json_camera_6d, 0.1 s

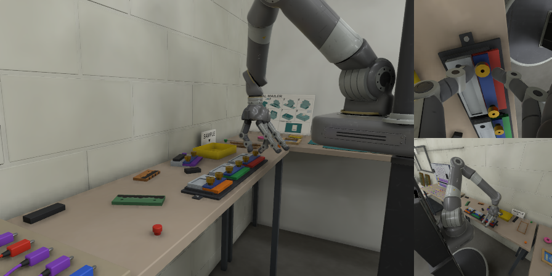R 197 39 1128, 3 99 13, 73 7 -68, 27, tips 0 -27 176, 30 119 162, 0 24 177, -30 118 163. Base. Camera 1085, 1 -99 -17
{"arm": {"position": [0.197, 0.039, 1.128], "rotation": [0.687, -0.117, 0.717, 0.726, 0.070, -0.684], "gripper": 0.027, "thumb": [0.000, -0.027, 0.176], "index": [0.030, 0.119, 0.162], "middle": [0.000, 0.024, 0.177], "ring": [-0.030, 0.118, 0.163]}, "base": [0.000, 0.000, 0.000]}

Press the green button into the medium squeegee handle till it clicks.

{"arm": {"position": [0.196, 0.025, 1.129], "rotation": [0.693, -0.116, 0.712, 0.720, 0.071, -0.690], "gripper": 0.028, "thumb": [0.000, -0.028, 0.176], "index": [0.030, 0.122, 0.159], "middle": [0.000, 0.025, 0.178], "ring": [-0.030, 0.124, 0.157]}, "base": [0.000, 0.000, 0.000]}
